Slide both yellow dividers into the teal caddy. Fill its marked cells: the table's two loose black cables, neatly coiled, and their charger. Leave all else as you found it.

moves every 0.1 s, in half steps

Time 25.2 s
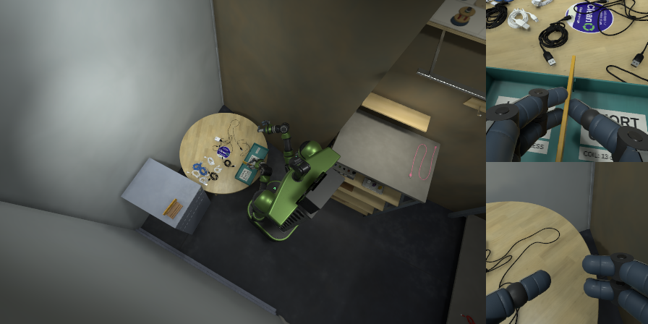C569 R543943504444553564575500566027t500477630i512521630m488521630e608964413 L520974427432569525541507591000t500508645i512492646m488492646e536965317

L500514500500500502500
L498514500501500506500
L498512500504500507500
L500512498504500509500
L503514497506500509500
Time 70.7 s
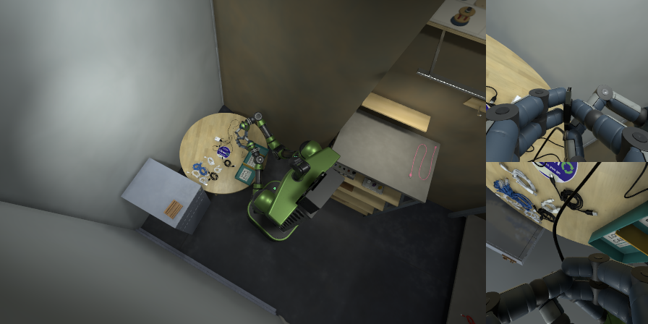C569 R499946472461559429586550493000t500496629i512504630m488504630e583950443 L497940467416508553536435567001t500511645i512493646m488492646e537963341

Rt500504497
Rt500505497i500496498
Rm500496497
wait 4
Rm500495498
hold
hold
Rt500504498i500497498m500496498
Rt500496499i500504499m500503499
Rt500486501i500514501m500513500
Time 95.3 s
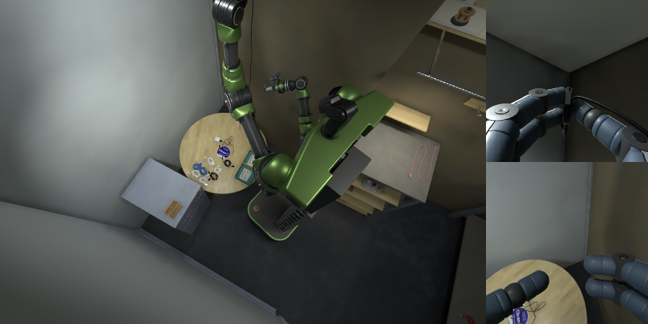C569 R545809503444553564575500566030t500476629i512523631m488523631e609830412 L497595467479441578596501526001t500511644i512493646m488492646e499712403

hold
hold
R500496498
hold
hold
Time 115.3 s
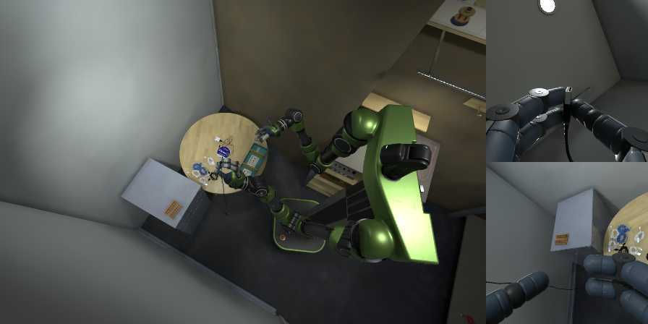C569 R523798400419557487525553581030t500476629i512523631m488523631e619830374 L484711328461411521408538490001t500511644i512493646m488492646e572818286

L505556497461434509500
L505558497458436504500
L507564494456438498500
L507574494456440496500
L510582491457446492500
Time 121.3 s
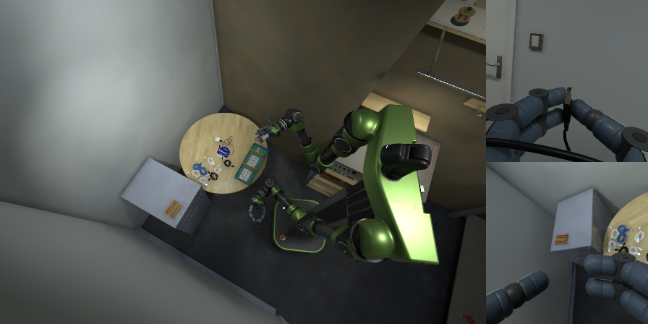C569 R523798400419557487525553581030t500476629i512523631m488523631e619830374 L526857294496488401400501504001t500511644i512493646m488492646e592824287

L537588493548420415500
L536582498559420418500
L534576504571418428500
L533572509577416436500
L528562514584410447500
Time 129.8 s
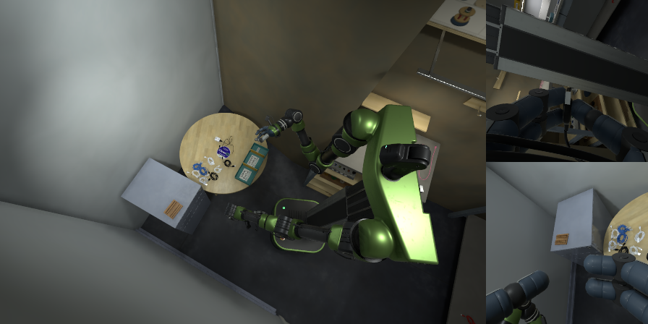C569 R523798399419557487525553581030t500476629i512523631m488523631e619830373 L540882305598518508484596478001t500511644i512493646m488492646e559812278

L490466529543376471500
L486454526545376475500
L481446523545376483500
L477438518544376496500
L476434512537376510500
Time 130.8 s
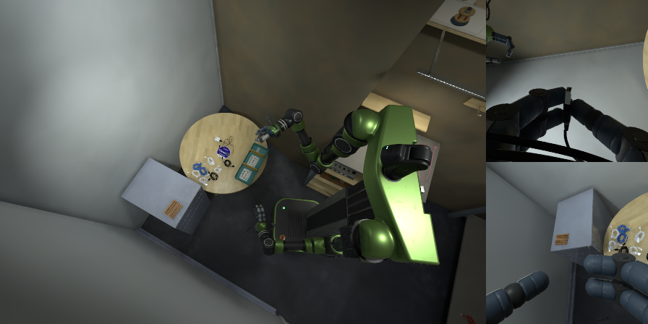C569 R523798399419557487525553581030t500476629i512523631m488523631e619830374 L527859314479495598472596499001t500511644i512493646m488492646e629829259

L482444486458418532500
L486452485463434527500
L489458486469444526500
L491464488476452528500
L493470489479456532500
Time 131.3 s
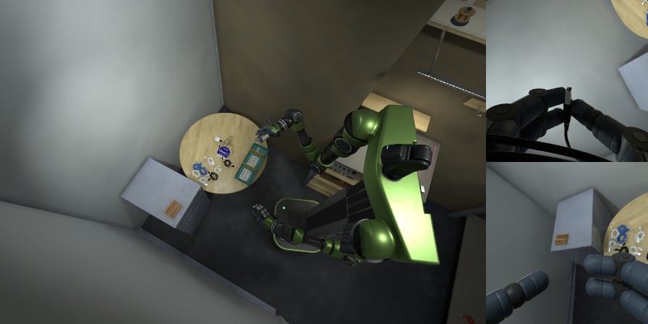C569 R523798399419557487525553581030t500476629i512523631m488523631e619830374 L523852312438510578465585461001t500511644i512493646m488492646e646823247

L496474491480460538500
L496478491479464542500
L496482491472464548500
L495484489461462552500
L496484491459464551500
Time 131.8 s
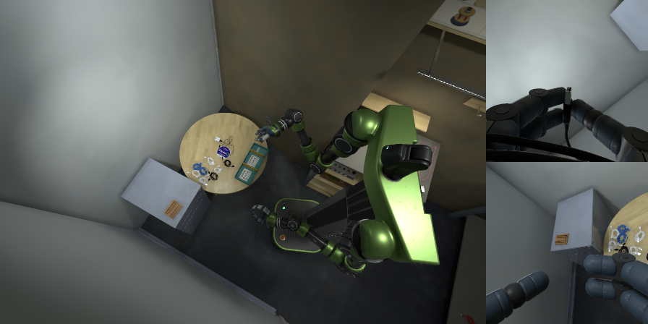C569 R523798399419557487525553581030t500476629i512523631m488523631e619830374 L521848309418502557458565437001t500511644i512493646m488492646e640823235

L499484494472476537500
L500490498486488520500
hold
hold
hold
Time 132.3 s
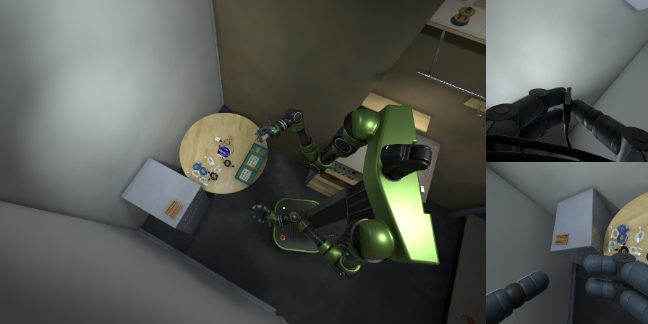C569 R523798399419557487525553581030t500476629i512523631m488523631e619830374 L520846308411493546456545422001t500511644i512493646m488492646e635824234

hold
hold
hold
hold
hold
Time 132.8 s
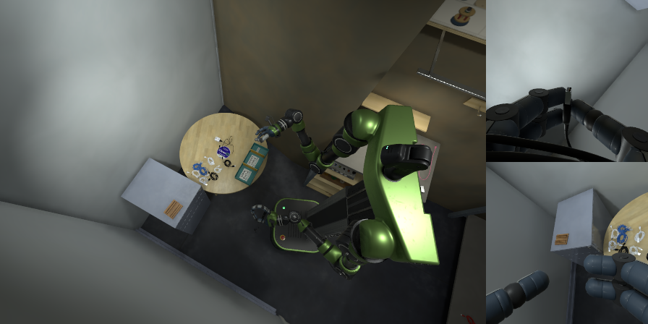C569 R523798399419557487525553581030t500476629i512523631m488523631e619830374 L520846308411493546456545422001t500511644i512493646m488492646e635824234

hold
L501500494465480517500
L498502490427462532500
L497500488396448539500
L497500488385444533500
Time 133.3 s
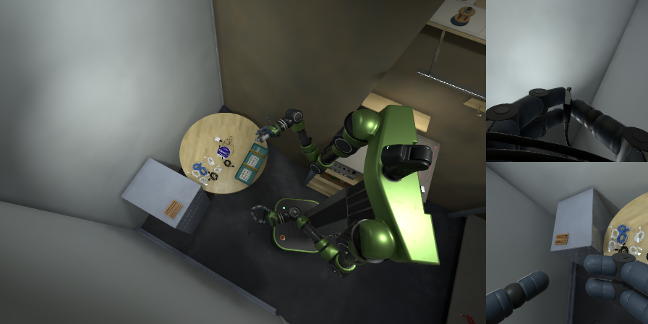C569 R523798399419557487525553581030t500476629i512523631m488523631e619830374 L520847307406494533466513407001t500511644i512493646m488492646e628826238

L499500488379446520500
L499504488377446509500
L501504485374448497500
L502506483374448489500
L504506483376448480500
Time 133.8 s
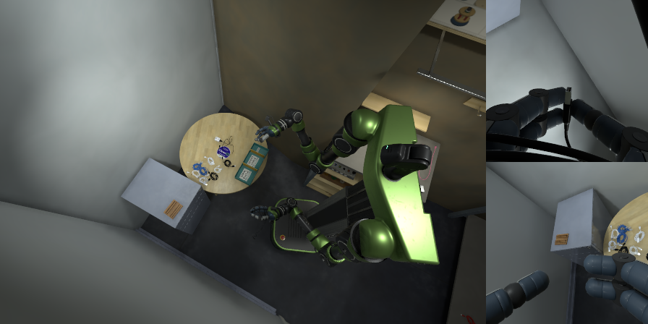C569 R523798399419557487525553581030t500476629i512523631m488523631e619830374 L519848303400502498500430428001t500511644i512493646m488492646e619829249

L506508482379448475500
L506510482382446468500
L508510480383442466500
L509512479386438463500
L512514481392434460500
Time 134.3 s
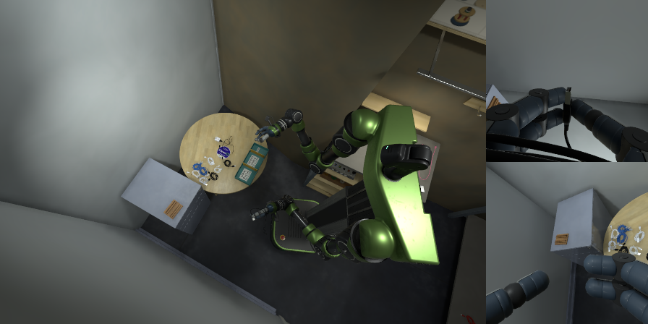C569 R523798399419557487525553581030t500476629i512523631m488523631e619830374 L520850299411503454493400507001t500511644i512493646m488492646e613830257

L514518482397428455500
L517522484404424449500
L519528485413420438500
L520534487426416429500
L520538489444414419500
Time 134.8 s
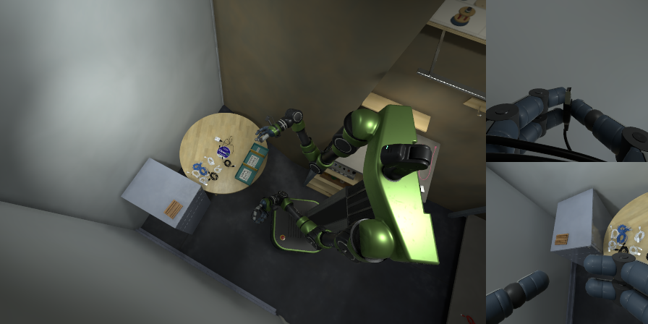C569 R523798399419557487525553581030t500476629i512523631m488523631e619830374 L524855295446486417441436549001t500511644i512493646m488492646e605829270

L520542491460414411500
L521546493479416404500
L521548495495416400500
L524548496513418400500
L524550498530418402500
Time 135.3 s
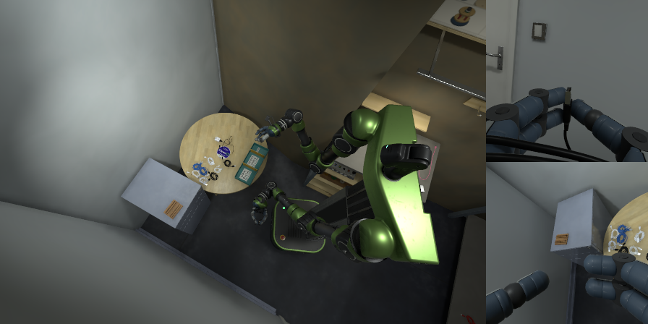C569 R523798400419557487525553581030t500476629i512523631m488523631e619830374 L529865293495490401400500505001t500511644i512493646m488492646e591823289

L523550503546418409500
L524550507560418416500
L525548511571418426500
L524546513579416436500
L523542517582410448500
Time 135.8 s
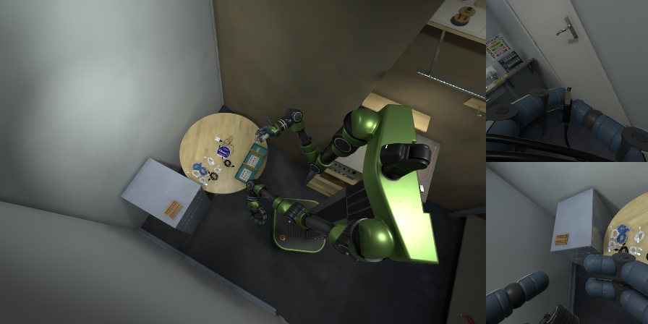C569 R523798400419557487525553581030t500476629i512523631m488523631e619830373 L536877295553514416430563466001t500511644i512493646m488492646e573814296

L520538522583404458500
L517528527577396468500
L513520530568388474500
L510504533558380476500
L503492532550376476500
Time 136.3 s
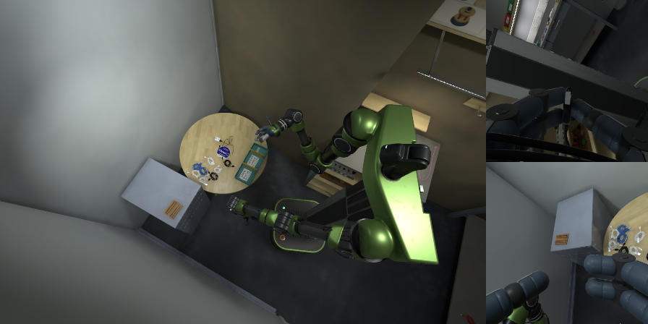C569 R523798400419557487525553581030t500476629i512523631m488523631e619830373 L540883302597522486475593474001t500511644i512493646m488492646e559810283

L497478531545376473500
L490468529543376473500
L488458526543376475500
L483450523543378482500
L479442517542378494500
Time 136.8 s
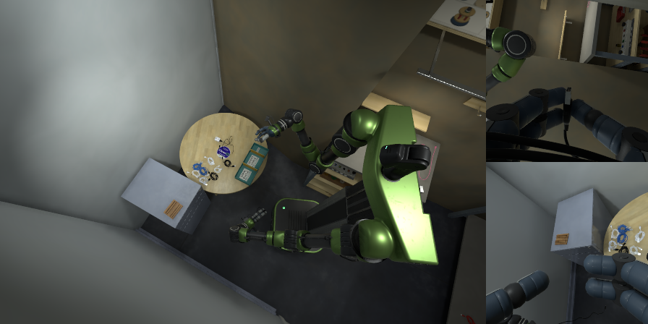C569 R523798399419557487525553581030t500476629i512523631m488523631e619830373 L537875311572497569505600500001t500511644i512493646m488492646e574822264

L477434514537378508500
L476430510524378523500
L473428506508378535500
L473430500485382543500
L474432496467386545500
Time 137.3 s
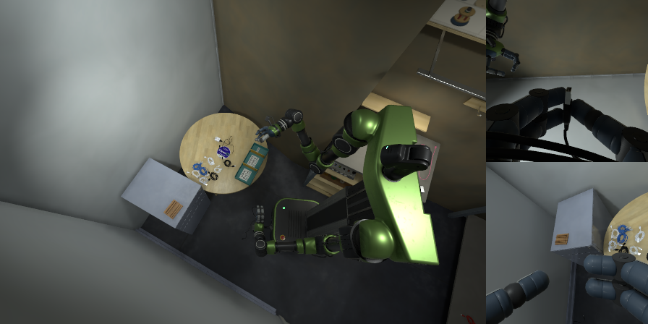C569 R523798399419557487525553581030t500476629i512523631m488523631e619830374 L529862314498490599480598509001t500511644i512493646m488492646e618830260

L477438491458402539500
L483444488456416533500
L486450485461430528500
L488456484467440526500
L489460486474448529500
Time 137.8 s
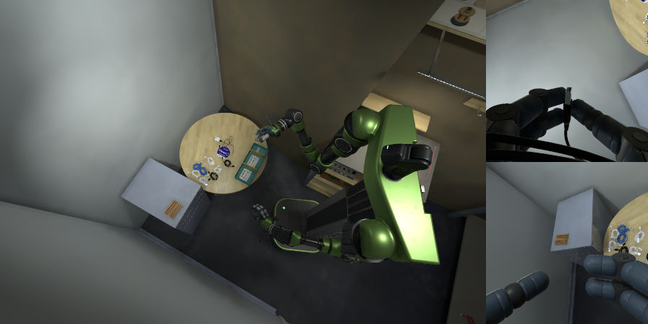C569 R523798400419557487525553581030t500476629i512523631m488523631e619830374 L524854313446511583467588467001t500511644i512493646m488492646e645824250

L491466488477454534500
L493472489479460540500
L496476491476462545500
L496482491469464551500
L496484491458462555500
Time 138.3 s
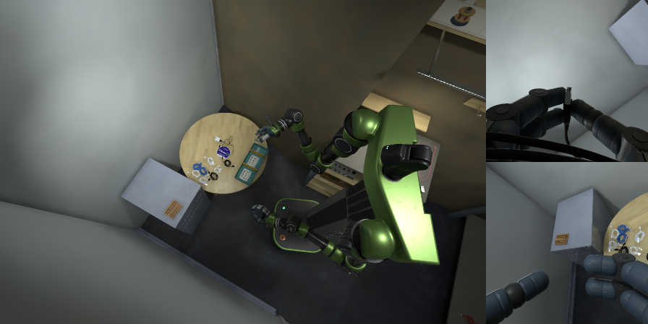C569 R523798399419557487525553581030t500476629i512523631m488523631e619830374 L521849310421507561461570441001t500511644i512493646m488492646e642822237

L496482493461468550500
L499484496473478535500
hold
hold
hold
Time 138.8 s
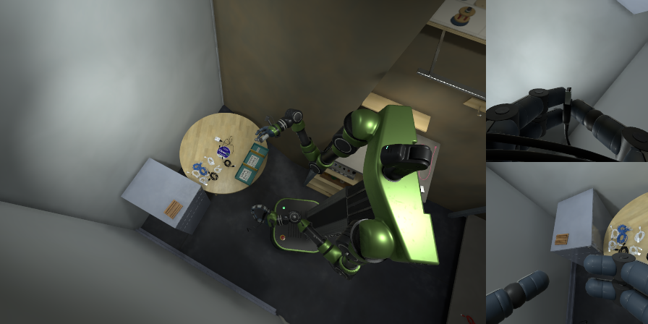C569 R523798399419557487525553581030t500476629i512523631m488523631e619830374 L520846308411496546457545422001t500511644i512493646m488492646e635824234

hold
hold
hold
hold
hold
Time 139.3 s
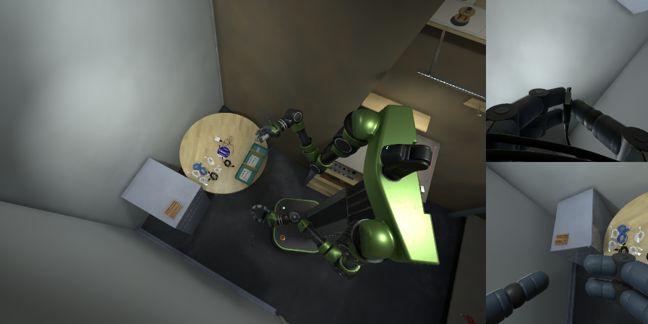C569 R523798399419557487525553581030t500476629i512523631m488523631e619830374 L520846308411496546458545421001t500511644i512493646m488492646e635824234

hold
hold
L499500494465482518500
L497500488428462535500
L497500488397450543500
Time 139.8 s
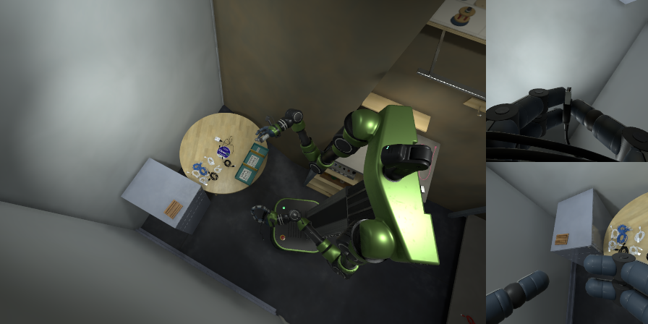C569 R523798399419557487525553581030t500476629i512523631m488523631e619830374 L520847307408496539461529412001t500511644i512493646m488492646e631825236

L499498488386446537500
L500500490378446525500
L501502487376446513500
L501504485374446499500
L502506483376446490500
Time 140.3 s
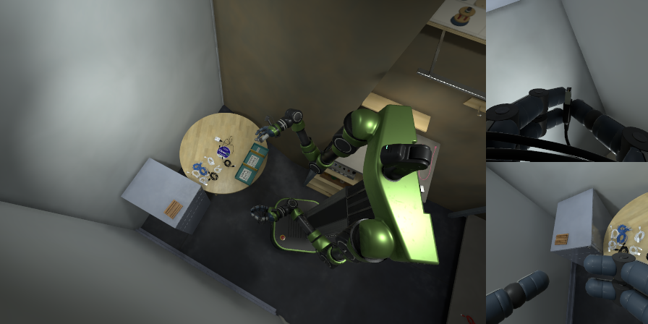C569 R523798400419557487525553581030t500476629i512523631m488523631e619830374 L519847304400498509494451413001t500511644i512493646m488492646e620829247

L504506483377446482500
L504508483379446473500
L506510482380444469500
L508510482383440464500
L511512479386436463500
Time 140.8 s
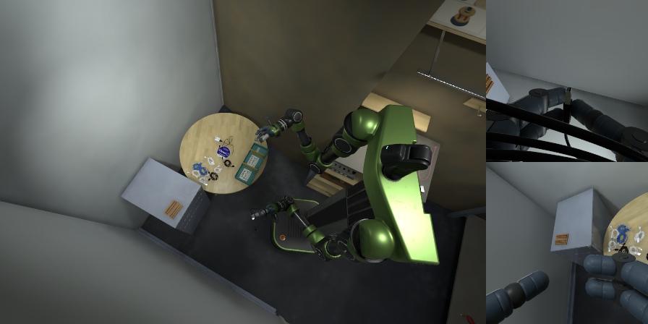C569 R523798399419557487525553581030t500476629i512523631m488523631e619830374 L520850300407503463500400493001t500511644i512493646m488492646e614830255

L512514481392430460500
L514518482399426454500
L515524484406420448500
L517530486415418438500
L520534487428416429500
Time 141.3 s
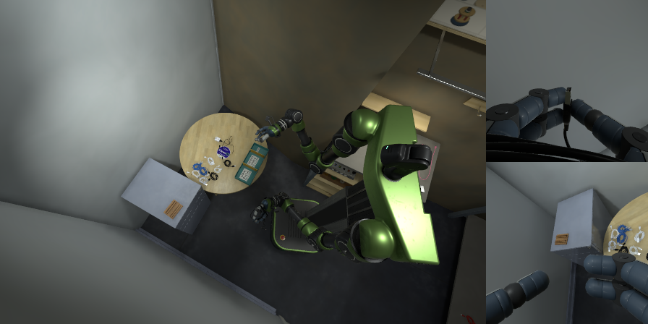C569 R523798399419557487525553581030t500476629i512523631m488523631e619830374 L523854295438487423455426549001t500511644i512493646m488492646e606830268

L520538489445414416500
L522542491462414410500
L521546493481414404500
L523548494497414400500
L522550497517416399500
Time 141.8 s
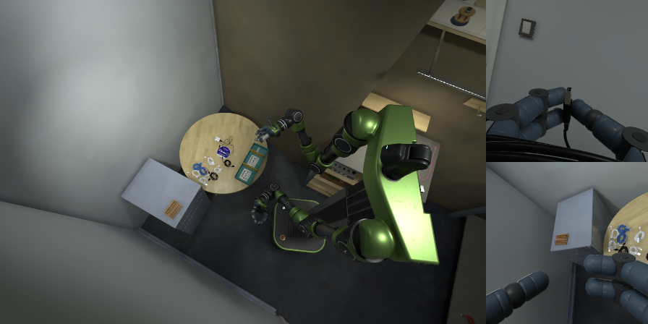C569 R523798400419557487525553581030t500476629i512523631m488523631e619830374 L528863293486487402402487516001t500511644i512493646m488492646e594825286

L525550500532418402500
L523550503548418408500
L524550507560418416500
L525548509573416427500
L524548513579414436500
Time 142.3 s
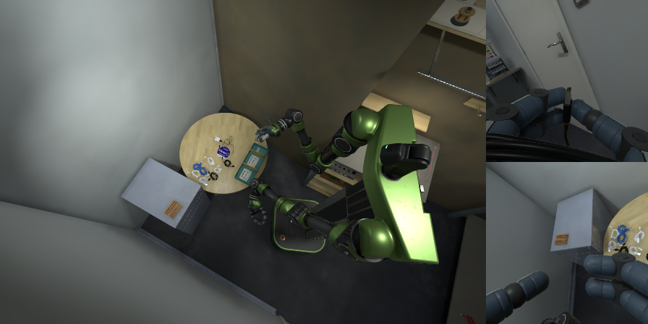C569 R523798400419557487525553581030t500476629i512523631m488523631e619830373 L534873294536506407417548471001t500511644i512493646m488492646e576815297

L523542517585410449500
L520538524583402460500
L517528527577394469500
L514518532568386474500
L508502533558380476500
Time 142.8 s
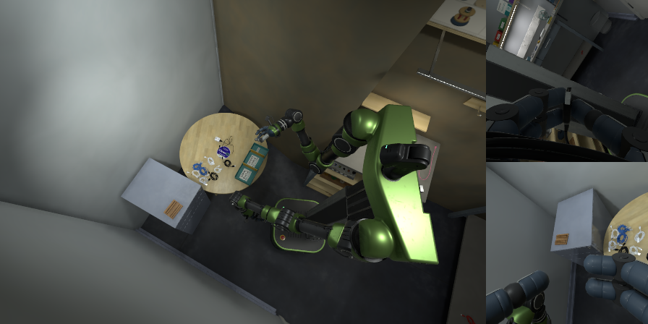C569 R523798400419557487525553581030t500476629i512523631m488523631e619830373 L540882301593524470468591472001t500511644i512493646m488492646e560810287

L503490532549376474500
L497476531545374473500
L490466529543374471500
L486454526543376475500
L480446521545378481500
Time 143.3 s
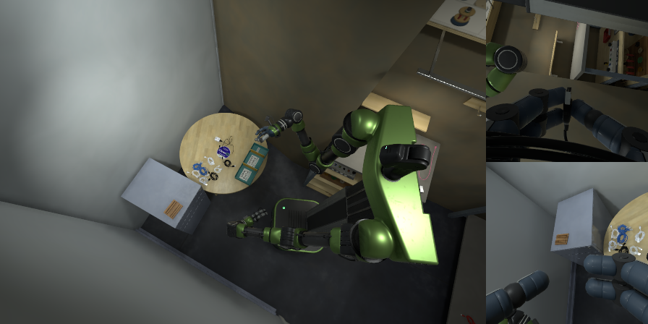C569 R523798399419557487525553581030t500476629i512523631m488523631e619830373 L538877310581501558503600494001t500511644i512493646m488492646e568819266

L477440518544378496500
L477436514537376510500
L476432510522376526500
L474428504506378535500
L473428498483382543500
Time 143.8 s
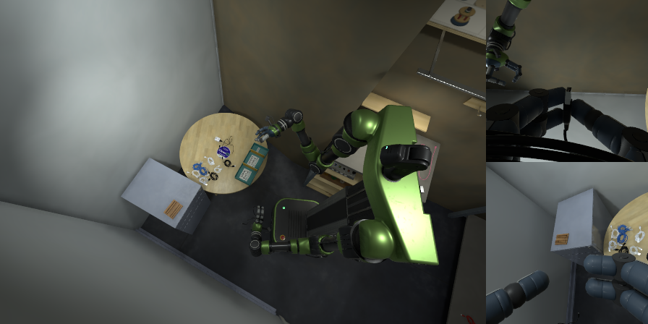C569 R523798399419557487525553581030t500476629i512523631m488523631e619830374 L531864314511486598487598515001t500511644i512493646m488492646e610830259

L474430494465388543500
L477438489457402537500
L482444486458418531500
L486452485463432527500
L489458486467442526500
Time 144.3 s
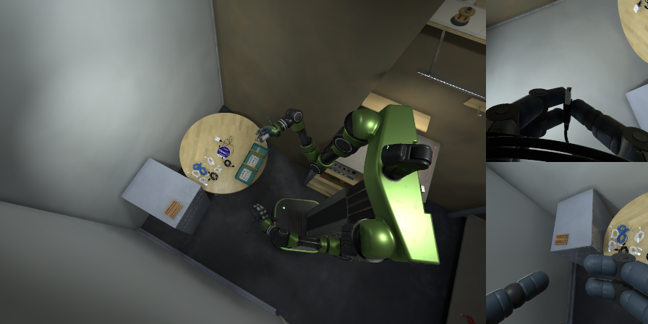C569 R523798400419557487525553581030t500476629i512523631m488523631e619830374 L524854313448508585466590471001t500511644i512493646m488492646e643825253

L491462488474450531500
L493466489477456534500
L495472489481460540500
L496478491477462542500
L496482491470464548500
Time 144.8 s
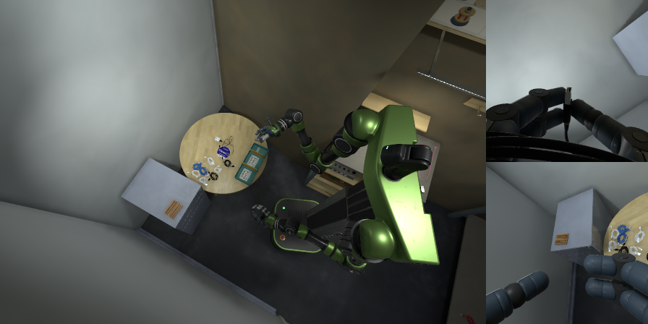C569 R523798399419557487525553581030t500476629i512523631m488523631e619830374 L522849310422506563461573444001t500511644i512493646m488492646e644822239

L494484491460462555500
L496484491461466550500
L499486496473478535500
L501490498
hold
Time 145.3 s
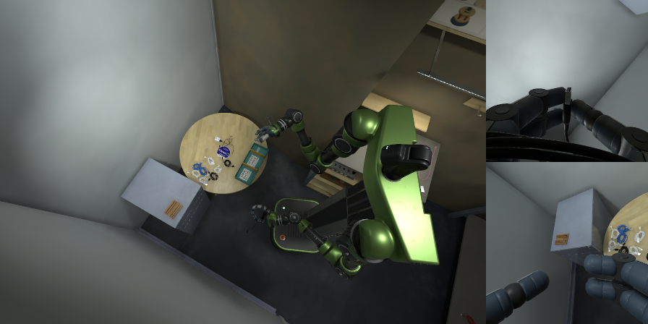C569 R523798399419557487525553581030t500476629i512523631m488523631e619830374 L520846308412494546456546423001t500511644i512493646m488492646e635824234

L501498498499498502500
hold
hold
hold
hold
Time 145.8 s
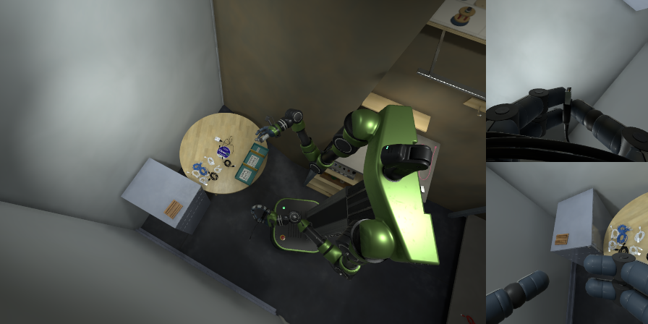C569 R523798399419557487525553581030t500476629i512523631m488523631e619830374 L520846308411494546457545422001t500511644i512493646m488492646e635824235

hold
hold
hold
hold
L501500496465480518500
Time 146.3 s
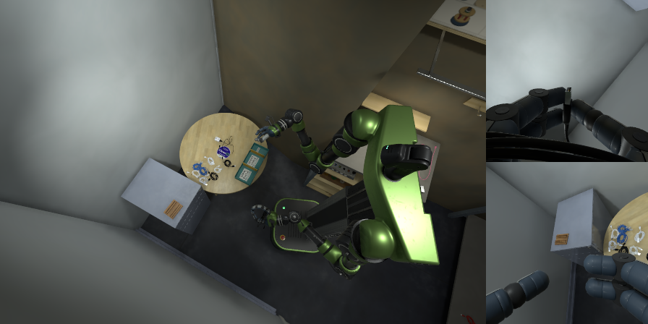C569 R523798399419557487525553581030t500476629i512523631m488523631e619830374 L520846308411494546457545422001t500511644i512493646m488492646e635824235

L500500490431462537500
L500498490400448546500
L499496488389444543500
L500498490384442530500
L501500487381440518500
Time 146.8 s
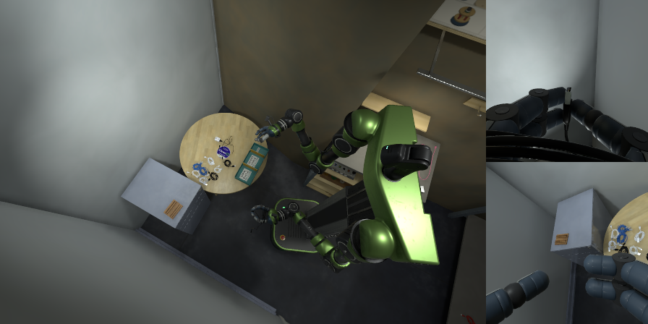C569 R523798399419557487525553581030t500476629i512523631m488523631e619830374 L519847305402491520482478404001t500511644i512493646m488492646e623828243

L503502485380440504500
L502504483379440494500
L502506483379442485500
L504506483381442477500
L506508482384438470500
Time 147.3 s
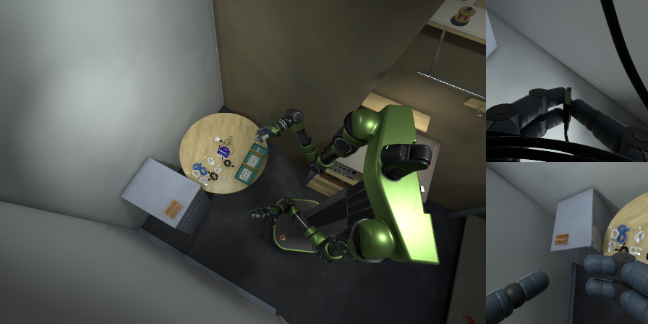C569 R523798399419557487525553581030t500476629i512523631m488523631e619830374 L519848302402497482510411456001t500511644i512492646m488492646e616830253

L508510482387436467500
L510510481389432465500
L512512481392428462500
L514516482398422458500
L515520484405420453500
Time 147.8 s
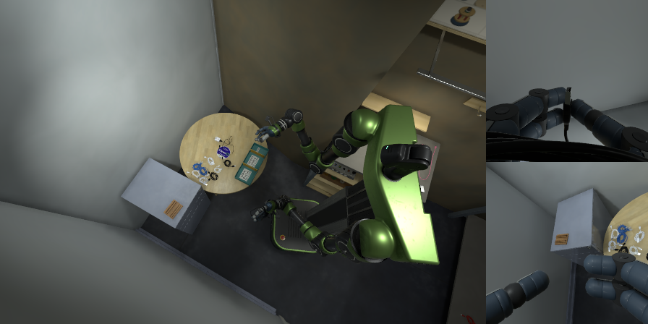C569 R523798399419557487525553581030t500476629i512523631m488523631e619830374 L522850297421489440486407535001t500511644i512492646m488492646e610830262

L517526486415416444500
L518532488425414435500
L520536489441412426500
L520540491455410416500
L520544491476410409500
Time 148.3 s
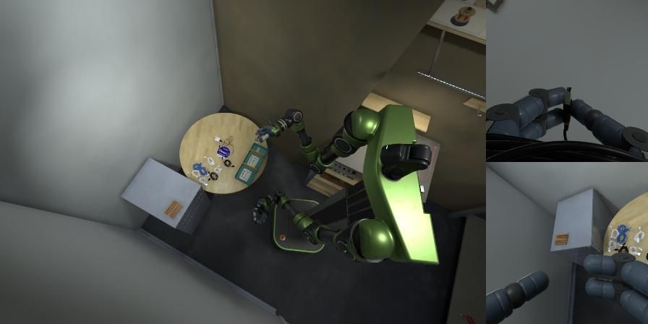C569 R523798399419557487525553581030t500476629i512523631m488523631e619830374 L525856294456477413430448549001t500511644i512492646m488492646e600828277

L521548493494412405500
L521548495512414403500
L522550499526416403500
L523550501544418407500
L523550503555418413500
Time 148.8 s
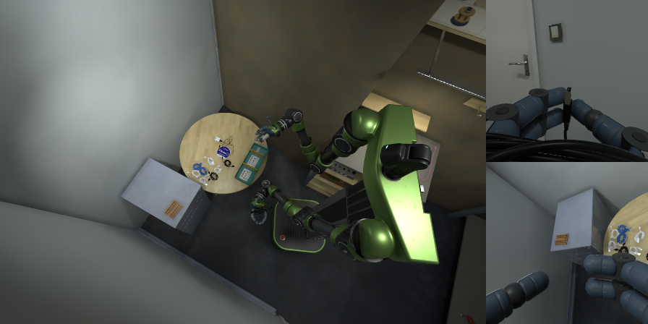C569 R523798400419557487525553581030t500476629i512523631m488523631e619830374 L531868293511493401403520488001t500511644i512493646m488492646e586820293

L524550507568418422500
L523548511576418431500
L524546515581414442500
L523542519583408452500
L520534524580400463500
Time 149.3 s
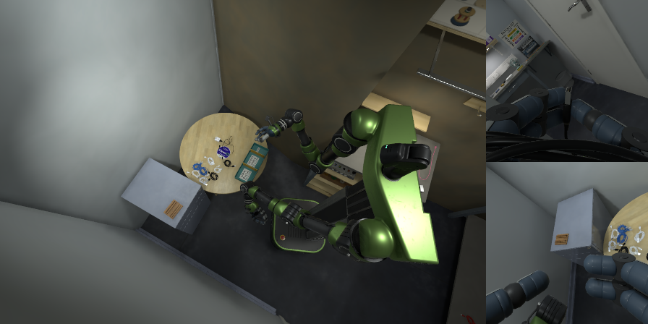C569 R523798400419557487525553581030t500476629i512523631m488523631e619830373 L537878295563517424439571466001t500511644i512493646m488492646e568812294

L517526527575392470500
L511514530564384477500
L507502531556380476500
L502486533547376474500
L495474532545376471500
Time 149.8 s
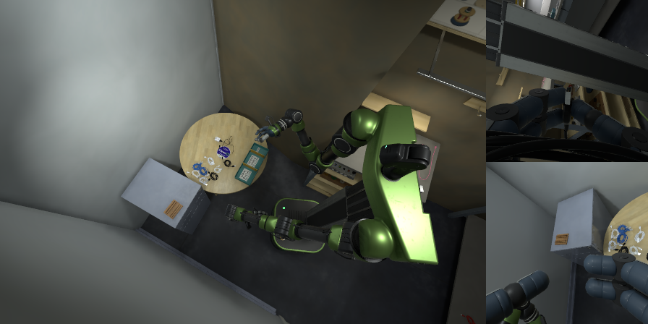C569 R523798399419557487525553581030t500476629i512523631m488523631e619830373 L540882305598517511486597479001t500511644i512493646m488492646e560812278

L490462527545378471500
L485454524545380473500
L480446519547380481500
L477440518547380491500
L476434512541380507500
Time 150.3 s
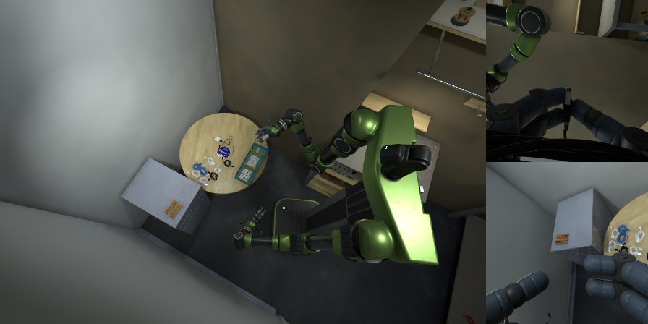C569 R523798399419557487525553581030t500476629i512523631m488523631e619830373 L536873312562490578507599507001t500511644i512493646m488492646e582826261

L475430508528378522500
L474428504506380535500
L475430500487382542500
L476434495468390540500
L479440489457400537500
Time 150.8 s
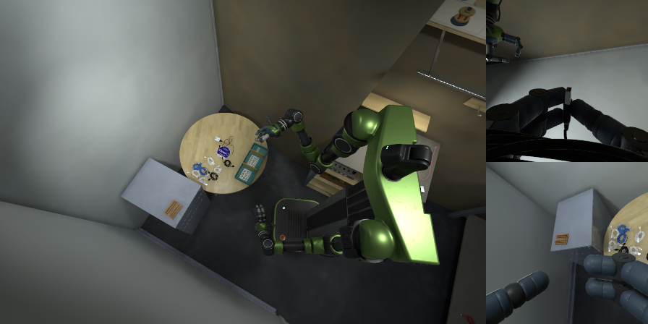C569 R523798399419557487525553581030t500476629i512523631m488523631e619830374 L528859314481488597471596506001t500511644i512493646m488492646e628829260

L482446486458416531500
L486452485463430527500
L489460486471444523500
L491466488477452524500
L493470489482458527500
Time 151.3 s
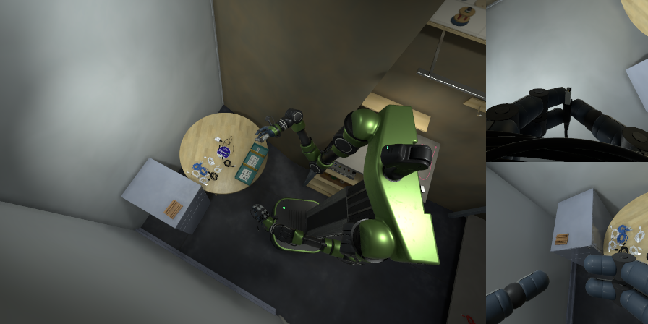C569 R523798399419557487525553581030t500476629i512523631m488523631e619830374 L523851312437505577462585464001t500511644i512492646m488492646e646823248

L496474491483462531500
L498478492483466533500
L496480493482468537500
L496486491475466543500
L496488491462462550500
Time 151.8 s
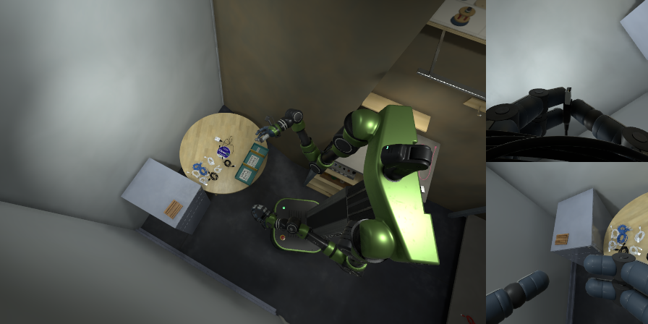C569 R523798399419557487525553581030t500476629i512523631m488523631e619830374 L522848310421499561456571445001t500511644i512492646m488492646e643822237

L496486491459462551500
L499484494470472538500
hold
hold
hold
